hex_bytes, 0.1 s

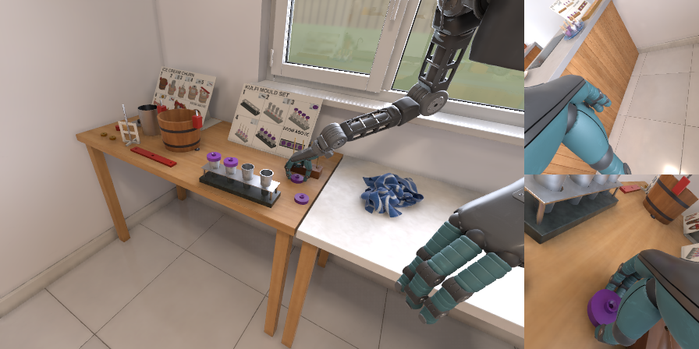R 178 546 849, 0 100 0, -95 0 32, 46, tips 15 17 124, 24 78 125, 6 77 125, -10 40 60. L 221 225 165, 0 100 0, 97 0 23, 96, tips 15 12 123, 21 -106 124, 4 -106 125, -13 -107 122. Base. Camera 562, 3 54 84, 100 -6 0

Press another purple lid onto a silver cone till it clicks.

84682A760800800800ABA7F97E08077FE81380080180C802800800800800800800800800800000800800800800800800800800800800800800800800800
